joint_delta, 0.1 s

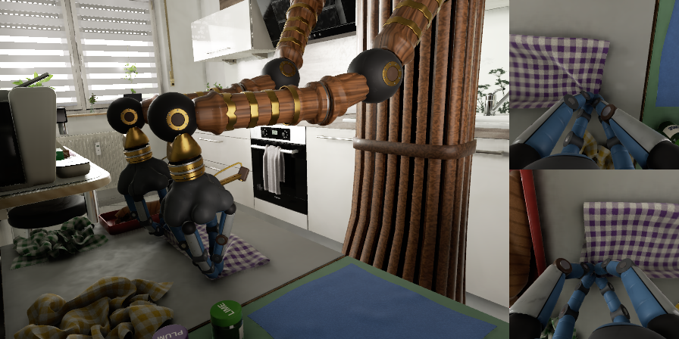R joints -31 38 49 59 -29 -95 -54, 722 -160 786, -17 0 -99, 70 70 -12, 5, tips 0 -12 176, 13 0 175, -1 13 175, -8 0 173. L joints -11 34 -4 56 4 -98 -31, 724 93 789, -17 0 -99, -69 71 12, 0, tips 0 7 182, 12 0 182, 1 -12 184, -13 1 182. Torso joints 494. Base. Camera 1007 630 1100, -58 -79 -22, -80 60 -5

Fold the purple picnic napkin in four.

R506504499488498505501495t500506496i491500494m501490494r505500496 L500502500491499509500500t500481490i475500484m498528484r526499484 B500500500
